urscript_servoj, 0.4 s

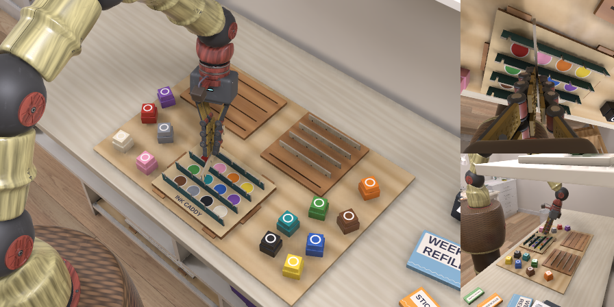R joints 21 31 34 79 -6 55 -9, 515 -205 913, -33 4 -94, -13 -99 1, 2. Torso joints 309. Base. Camera -449 -526 2109, 61 18 -77, 20 -98 -7
servoj([0.3594, 0.5394, 0.5957, 1.3815, -0.0987, 0.9557, -0.1566])
rq_move(251)
set_torso([0.309])
set_base([0.000, 0.000, 0.0000])

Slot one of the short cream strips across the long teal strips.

servoj([0.3290, 0.4991, 0.6252, 1.4385, 0.0852, 0.9186, 0.1460])
rq_move(255)
set_base([0.000, 0.000, 0.0002])
